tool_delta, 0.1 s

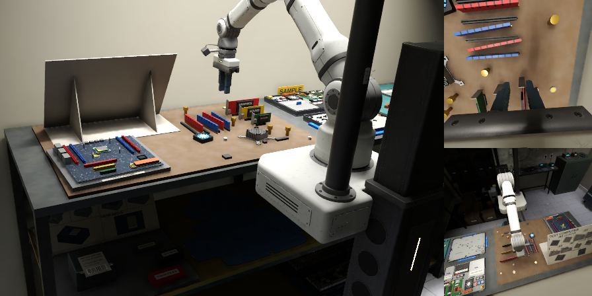R 35 453 1631, -1 100 0, -52 0 85, 29. Base. Camera 1430, 2 39 92, 100 -6 0

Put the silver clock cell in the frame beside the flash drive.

R464545519500499500500 B500500500
